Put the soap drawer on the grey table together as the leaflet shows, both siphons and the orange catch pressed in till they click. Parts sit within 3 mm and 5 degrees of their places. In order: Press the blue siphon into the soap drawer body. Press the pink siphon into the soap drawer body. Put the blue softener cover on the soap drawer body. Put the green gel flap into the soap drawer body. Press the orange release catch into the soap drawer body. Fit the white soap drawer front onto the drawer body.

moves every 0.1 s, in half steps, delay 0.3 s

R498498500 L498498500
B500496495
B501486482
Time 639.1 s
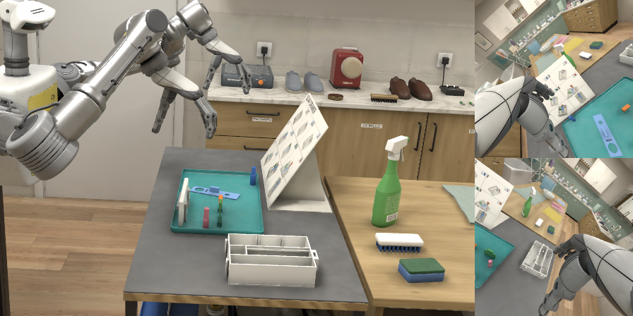C519 R474604595500600500600500493104t509490633i525612635m507613635r489613631e413596530 L497608718500600500400500507104t509510633i525388635m507387635r489387631e439599792

B502472465
L496496486 B502459449
B502450438
B501445432
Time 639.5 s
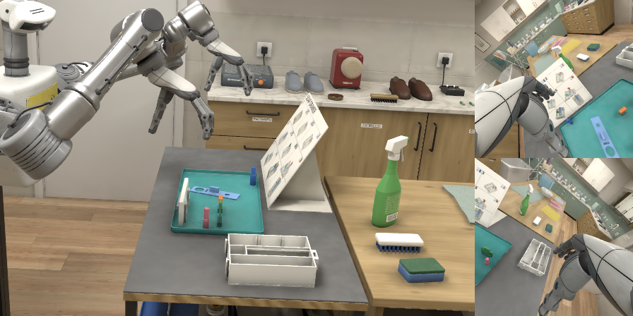C519 R472604589500600499599500490104t509490633i525612635m507613635r489613631e410596527 L498608711500600499401500510104t509510633i525388635m507387635r489387631e442599788

B501445432
B501449437
B502458447
B502470462
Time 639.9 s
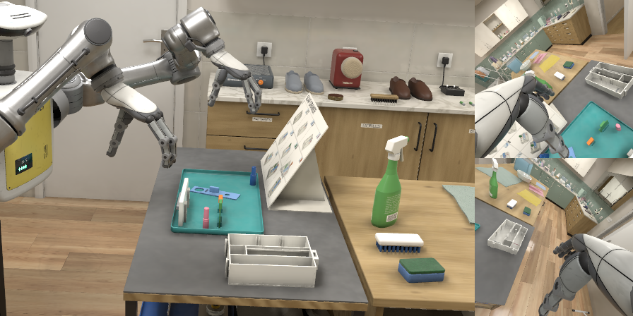C519 R454605544500600500596501472104t509490633i525612635m507613635r489613631e384596498 L501608659500600500404500528104t509510633i525388635m507387635r489387631e459599750

B501484479
hold
hold
hold
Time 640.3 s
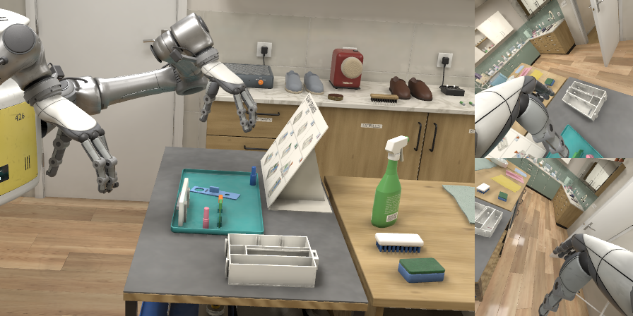C519 R434605514500600501591500459104t509490633i525612635m507613635r489613631e356596477 L497607622500600501409500541104t509510633i525388635m507387635r489387631e468599715

hold
hold
hold
R497498504
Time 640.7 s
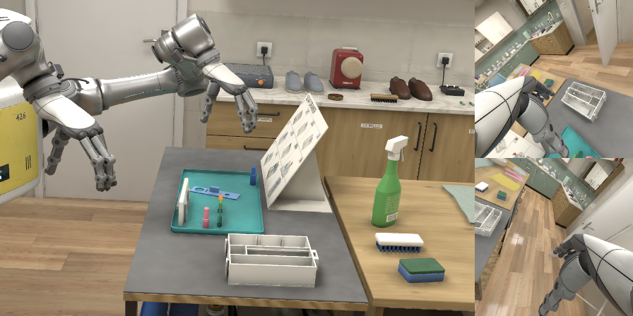C519 R434604516500600500591500459104t509490633i525612635m507613635r489613631e354596476 L498608623500600500409500541104t509510633i525388635m506387635r489387631e469599712

hold
hold
hold
E504500
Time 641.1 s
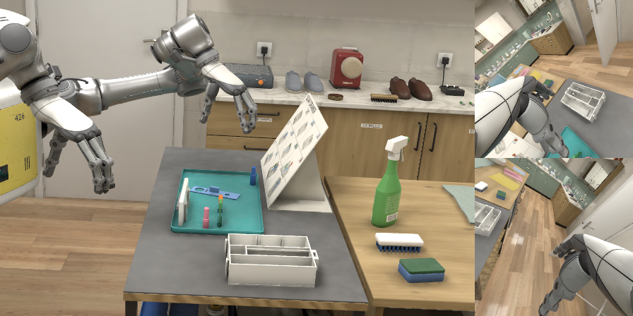C519 R434604515500600500591500459104t509490633i525612635m507613635r489613631e354596475 L497608622500600500409500541104t509510633i525388635m506387635r489387631e469599712

E524499
E555498
E590497
E615497
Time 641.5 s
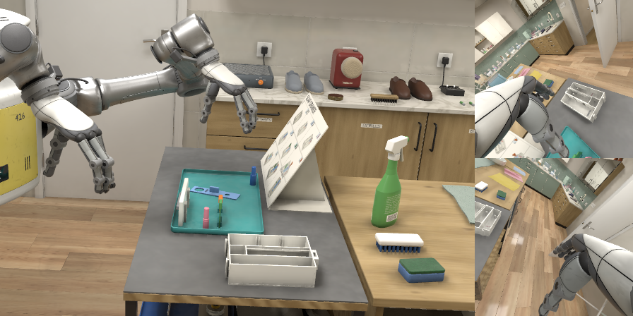C519 R434604515500600500591500459104t509490633i525612635m507613635r489613631e354596475 L497608622500600500409500541104t509510633i525388635m507387635r489387631e469599712

E623497
E610497
E580498
hold
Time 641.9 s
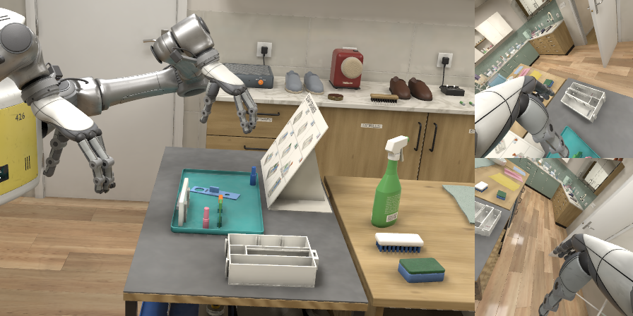C519 R434604515500600500591500459104t509490633i525612635m507613635r489613631e354596475 L497608623500600500409500541104t509510633i525388635m506387635r489387631e469599712

hold
hold
hold
hold
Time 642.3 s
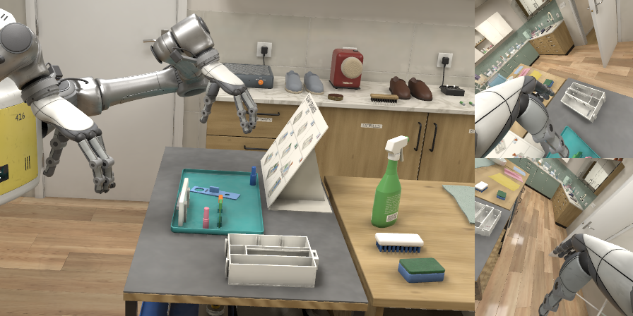C519 R434604515500600500591500459104t509490633i525612635m507613635r489613631e354596475 L497608623500600500409500541104t509510633i525388635m506387635r489387631e469599712

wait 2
Lm500501500
Li497500500m499516499r500509501
Li494500500m498543486r499540495
Li493500500m500558462r500566467
Li494500500m501546449r500556446
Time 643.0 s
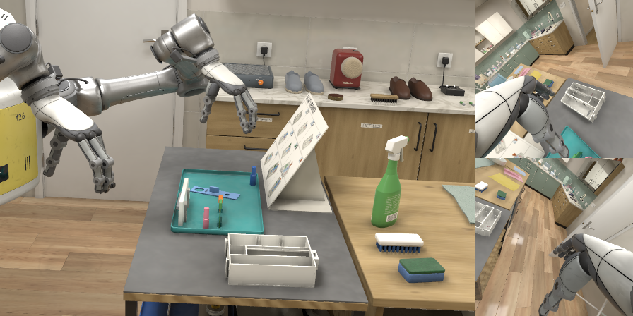C519 R434604515500600500591500459104t509490633i525612635m507613635r489613631e354596475 L497608623500600500409500541104t509510633i525388635m506388635r489387631e469599712

Lm502521461r502527451
Li499500500
Lm500501495r501500490
Lr500500495
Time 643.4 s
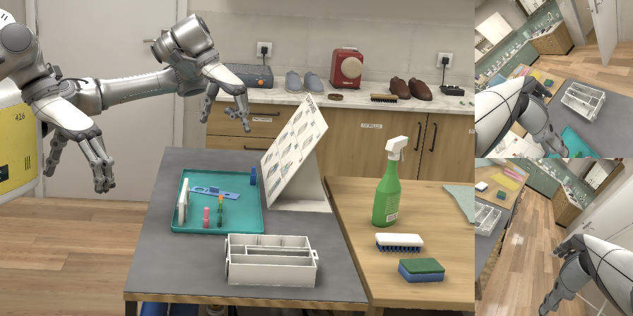C519 R434604515500600500591500459104t509490633i525612635m507613635r489613631e354596475 L497608623500600500409500541074t509510633i517388634m506451591r489456589e469599712

hold
L499498504
L509498514502498500500
L524498535502496500500e485486527
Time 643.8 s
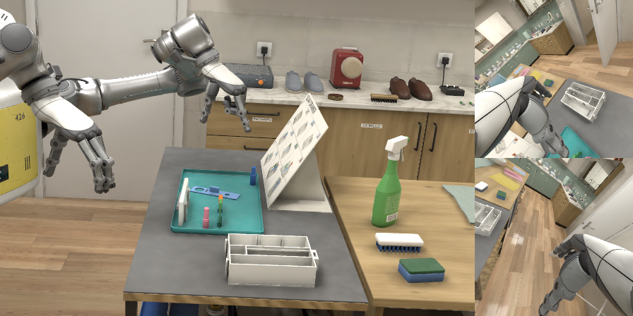C519 R434604515500600500591500459104t509490633i525612635m507613635r489613631e354596475 L497608623500600500409500541074t509510633i516388634m506453581r489457572e469599712

L542498564504492501500e472474549
L559496595504488501500e459470566
L571494624504484501500e446466577
L576490654504480499500e429460590
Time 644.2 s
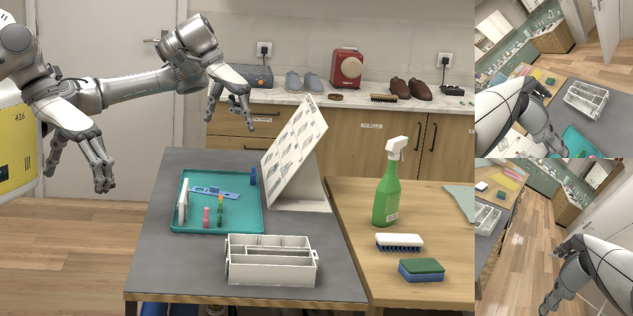C519 R434605515500600500591500459104t509490633i525612635m507613635r489613631e354596475 L501608627499600501408499539074t509510633i516388634m506453581r489457571e468598714

L572486680502478499500e416460593
L563482700499476496500e406464590
L548480711497474495500e399470585
L530480715496474493500e398474574
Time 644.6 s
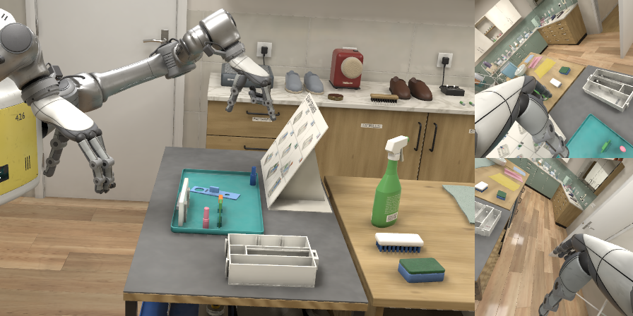C519 R434604515500600500591500459104t509490633i525612635m507613635r489613631e354596475 L516607654498600505404497528074t509510633i516388634m506453581r489457571e456590731

L515482703496474491500e402480563
L501484681498476491500
L491488646498482493500
L487492604499488494500
